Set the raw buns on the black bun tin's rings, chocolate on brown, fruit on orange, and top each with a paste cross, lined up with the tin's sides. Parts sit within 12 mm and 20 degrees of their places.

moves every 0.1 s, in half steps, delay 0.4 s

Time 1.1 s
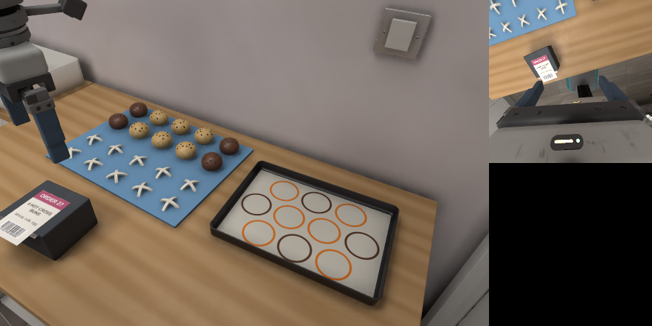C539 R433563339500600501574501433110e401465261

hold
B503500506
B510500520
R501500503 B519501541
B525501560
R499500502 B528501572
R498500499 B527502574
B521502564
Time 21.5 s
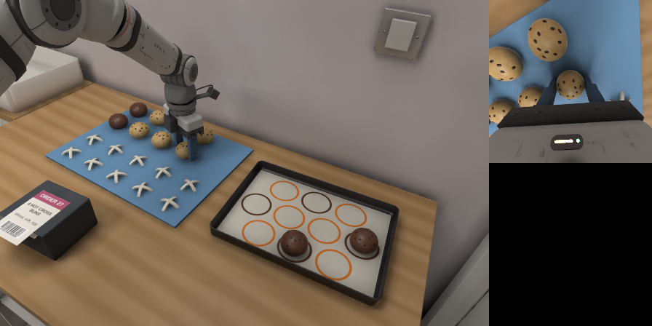C539 R466632424500600500564500423053e438523351

R569460431500502500497
R581486420500502500500
R585496415500502500500
R585498415500504500500
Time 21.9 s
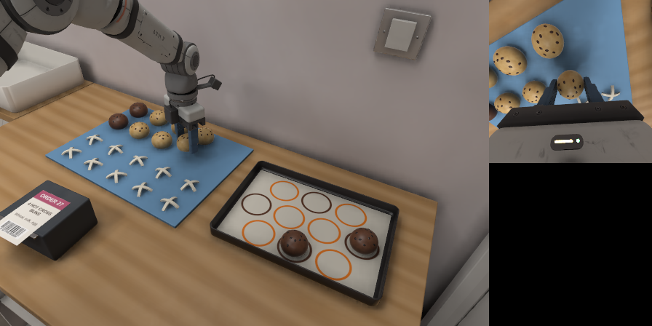C539 R468623421500600500563500423051e439517348

R583498416500504500497
R583500416
R583498416498502499500
R583498416
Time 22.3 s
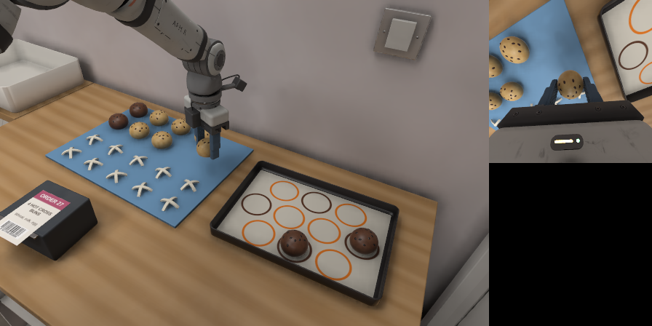C539 R484618406500600500562500422049e446508338

R583498416500502500500
R585500415500502500497
R586500416500504500500
R585500418
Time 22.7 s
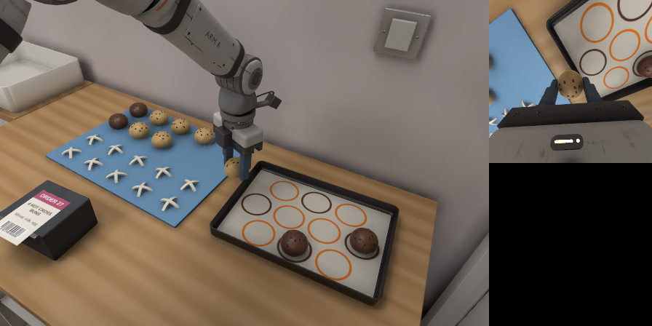C539 R501618388500600501561501420047e455505329

R583500416498502499500
R583502416498502499500
R583506416
R576514424500502500500
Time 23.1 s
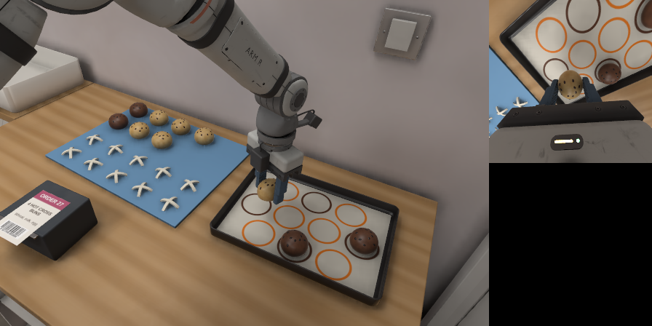C539 R519618371500600501559501419046e465504320

R564522435500502500500
R544522457
R521512480
hold
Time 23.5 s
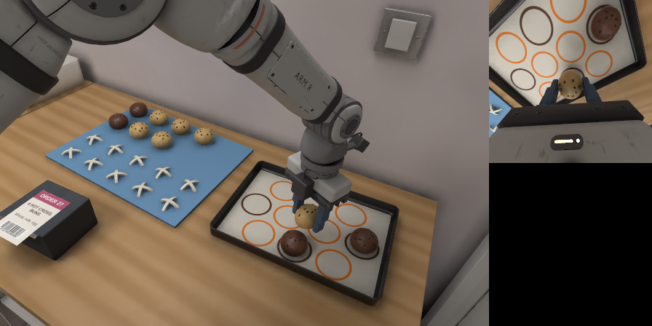C539 R536619353500600500558500419046e474507311

hold
hold
hold
R499498502
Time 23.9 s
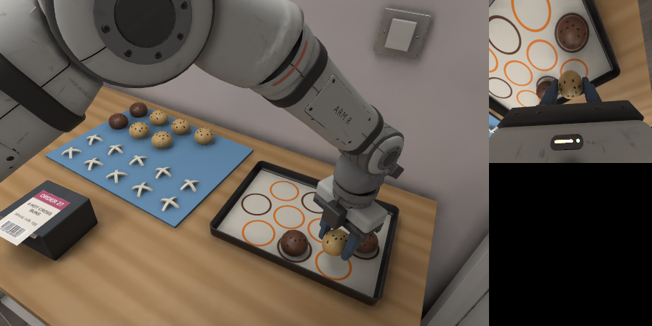C539 R546623343499600500557501418046e480511306

hold
R499498502
hold
hold
hold
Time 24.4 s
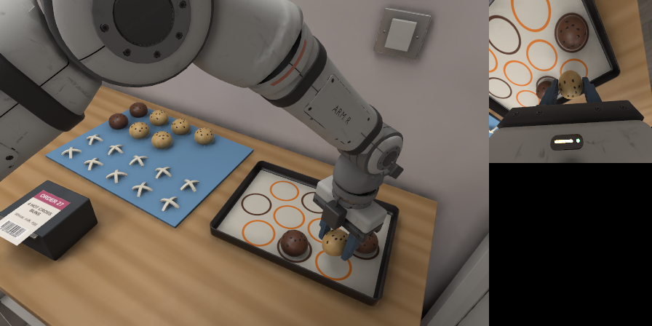C539 R546623344500600500557500418046e480511307

R505532493500502500500
R509562487
R509562487
R505536496500500500518
R498512499
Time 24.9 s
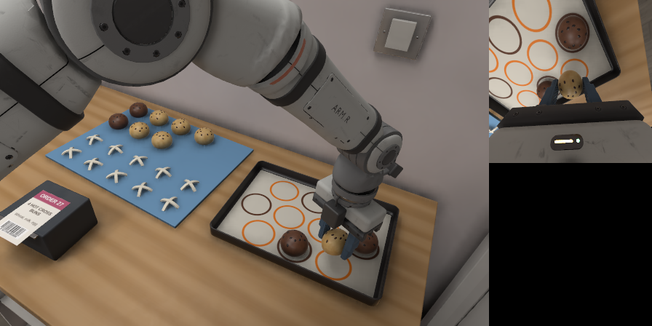C539 R546623344500600500557500418046e480511307

hold
R501500498
hold
R500500500
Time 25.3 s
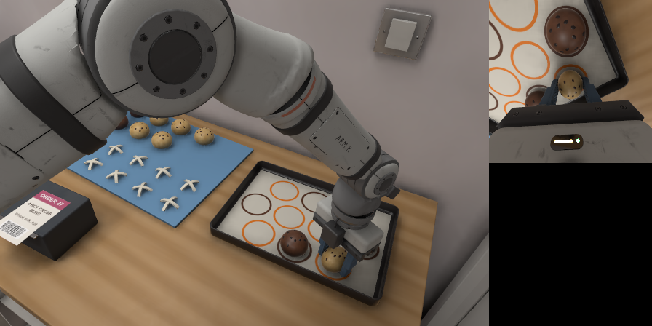C539 R547633342500600500557500418046e484517307

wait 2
R500474500
R498448503
R485428521501498498500
R468428544502496497500
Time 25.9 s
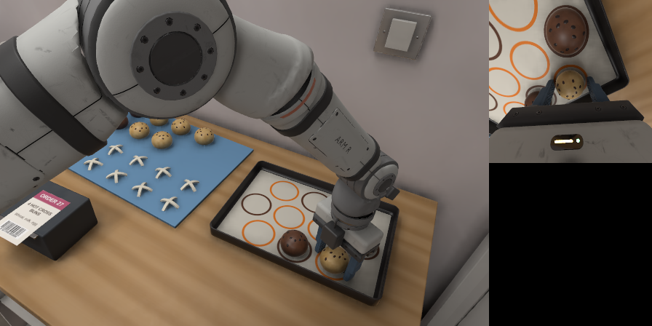C539 R547634342500600500557500418064e484518307

R451448568502494497500
R439476582502496497500
R436494590502496497500
R435498591502496497500
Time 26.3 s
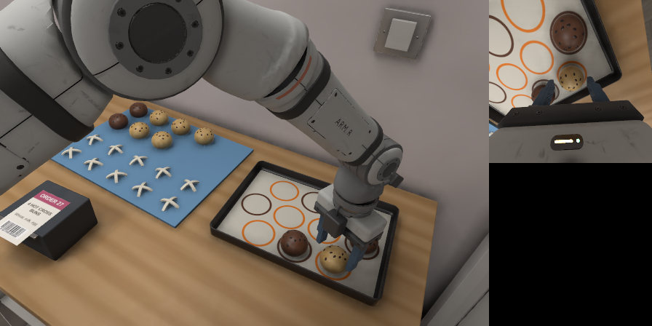C539 R546625344500600500557500418064e481512307

R435498591505494496500
R434500590505494496500
R434500590504496498500
R433500592502496497500
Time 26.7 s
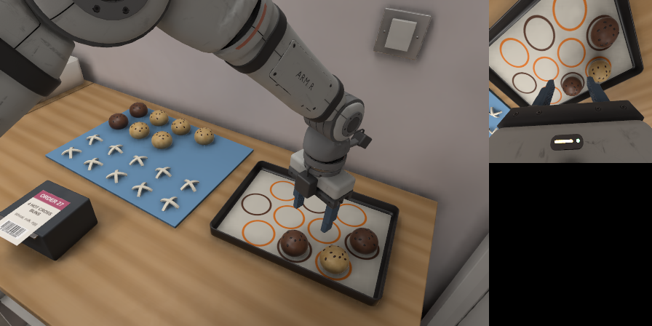C539 R535618360503600502560500420064e472507314

R435500591502496497500
R434500590504494498500
R434500590504494498500
R435498591505496496500
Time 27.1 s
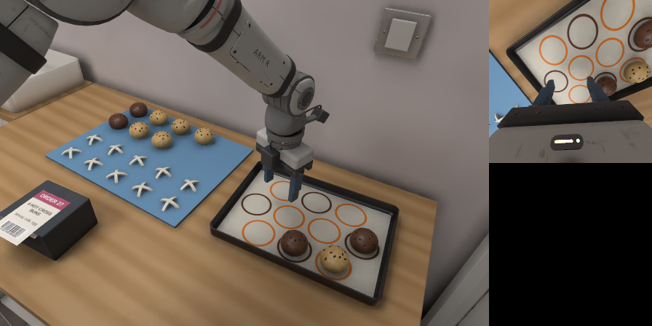C539 R521618379505600505562500422064e464507323

R435498591503496495500
R434500590502496497500
R434500590504494498500
R434502590505494496500
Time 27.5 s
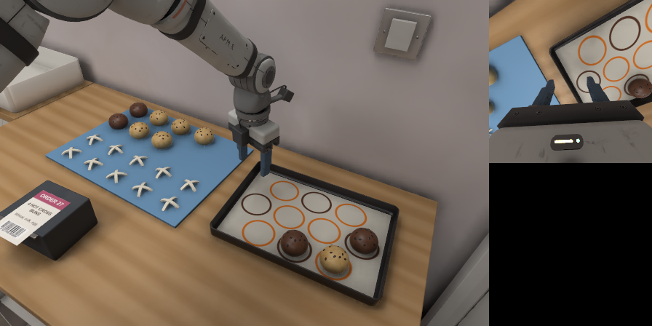C539 R508618398507600507565500424064e456509332

R435502591505496496500
R435506589502496497500
R444514578502496497500
R454518563
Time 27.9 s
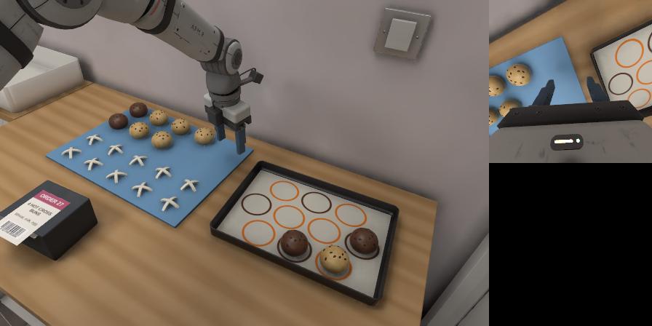C539 R494618417510599509568500426064e449515341

R474512535503498499500
hold
R500498500
hold
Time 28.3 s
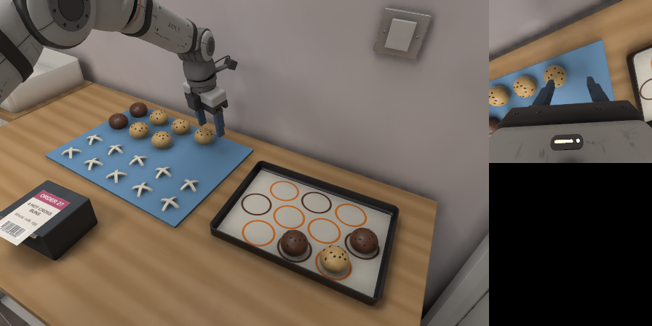C539 R481619435512599511570499428064e441524350

R499504502
R497530505
R492556509500500500497
R493558507
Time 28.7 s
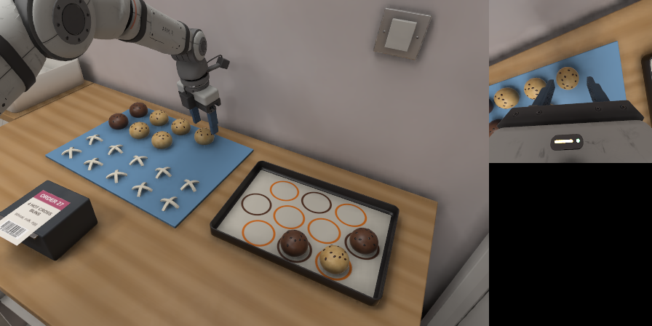C539 R477621440512598512570500429064e440528353

R498538503
R501514498
R501504498500500500497
hold
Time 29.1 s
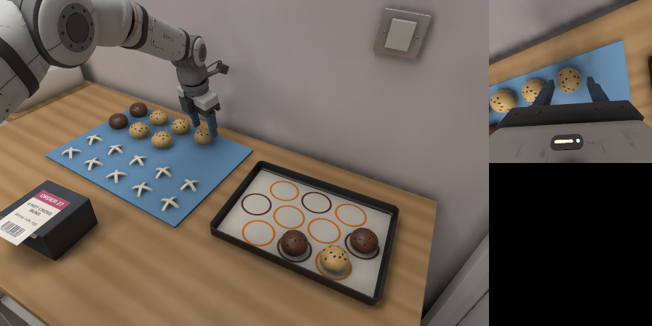C539 R477627441512599512570500429064e440532354

R498500499500500500497
hold
R500500500500500500497
hold
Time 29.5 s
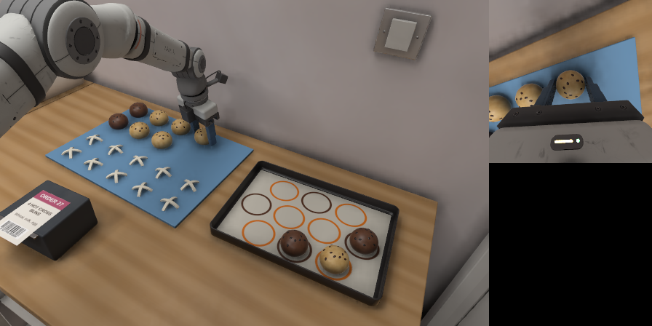C539 R476632441512598512570500429058e440535355

hold
R498500499500500500497
hold
R500490500
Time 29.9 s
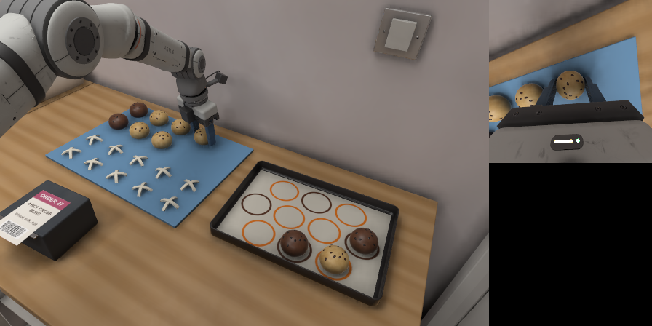C539 R476632441512599512570500429055e440535355

R500472500500500500497
R510448492
R529430479
R553436461500500500497
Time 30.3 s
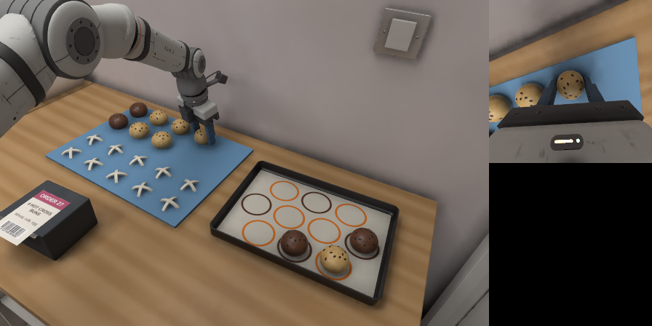C539 R476632441512599512570500429052e440535355

R574460444
R587484433
R591494431
R591498431500500500497
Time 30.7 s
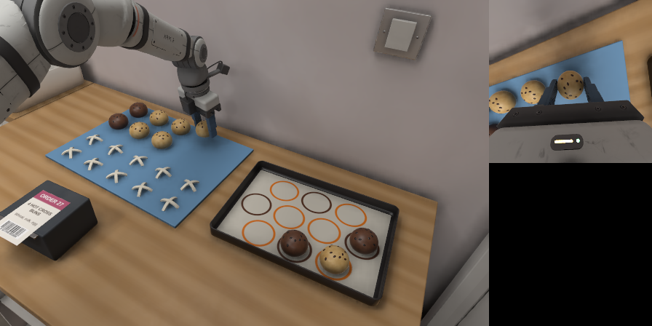C539 R479623439513598512570500429050e440529353

R589498433
R589500433
R591500431
R591498431
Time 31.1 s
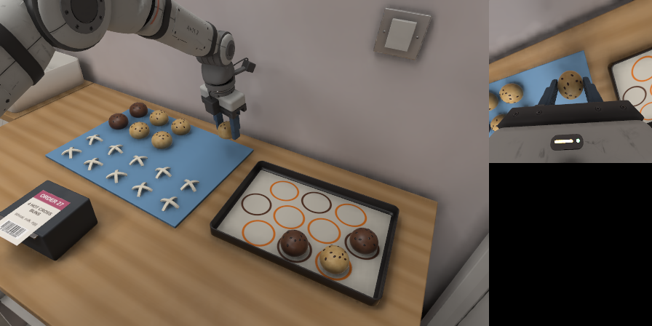C539 R496618427512599512571500429049e449521345

R591498431500500500497
R589498433
R589500433
R589500433
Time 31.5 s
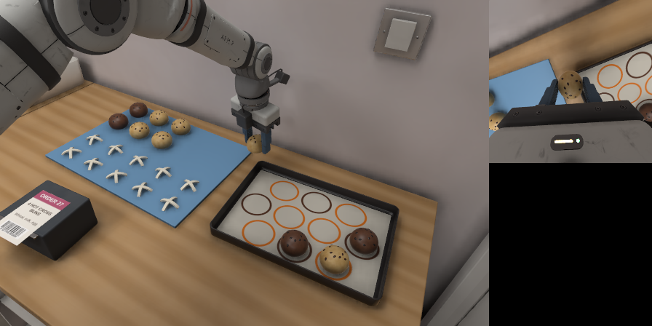C539 R514618413512598512571500429047e458519338

R591500431
R591502431
R589506433
R583514438
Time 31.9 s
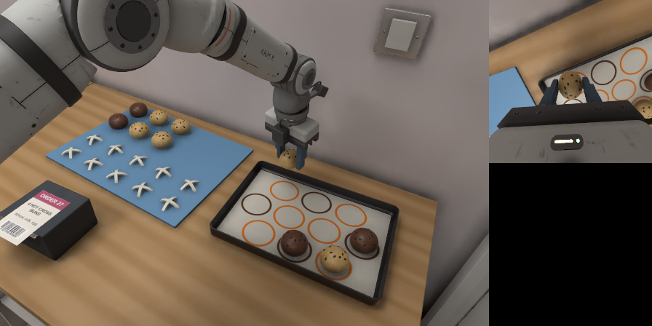C539 R533618398512598512571500429046e468520330

R570520446
R546518464
R521510483
hold
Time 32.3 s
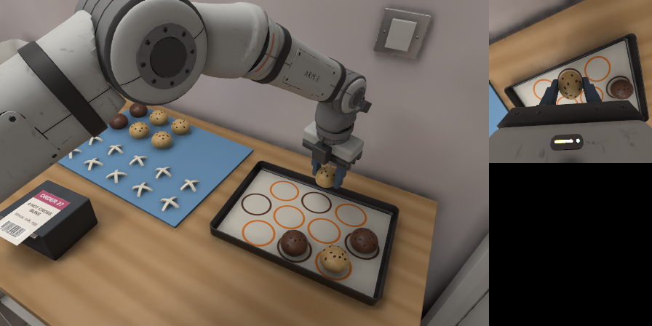C539 R552618384512599512571500429046e478526323

hold
hold
R505532496
R512560493
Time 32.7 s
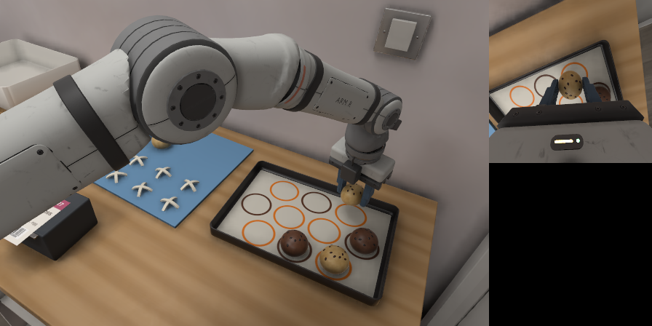C539 R563622376512598512571500429046e484532319

R510562492
R506534499500500500518
R498512499
hold
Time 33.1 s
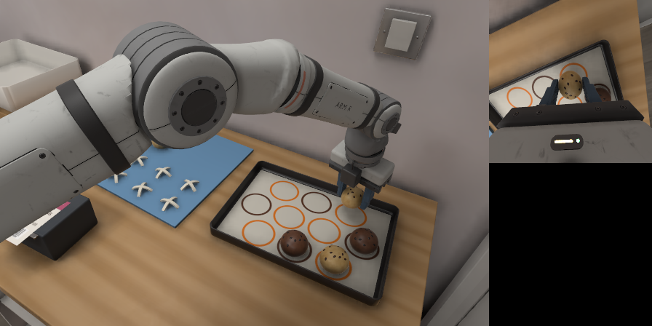C539 R563626375512599512571500429046e484533319

hold
hold
hold
hold
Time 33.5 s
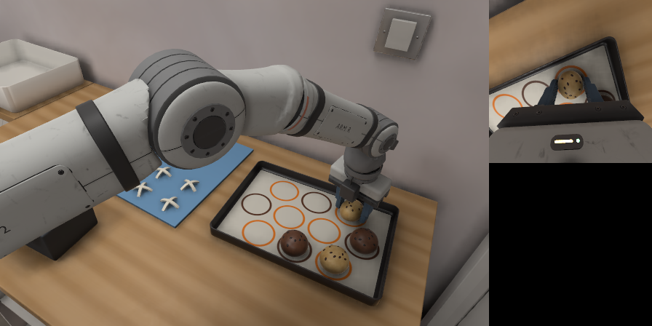C539 R564633375512599512571500429054e486540320

hold
R500474500
R496448502
R477430513
R451434525499500502500
R425452539498500503500
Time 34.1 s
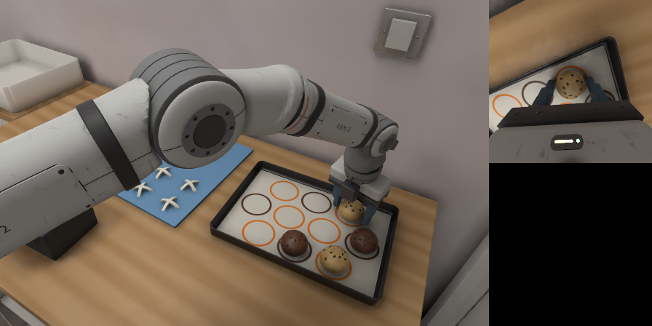C539 R564633375512599512571500429064e486540320

R409476545495500504500
R401492549
R403498550498500503500
R401498549498500503500
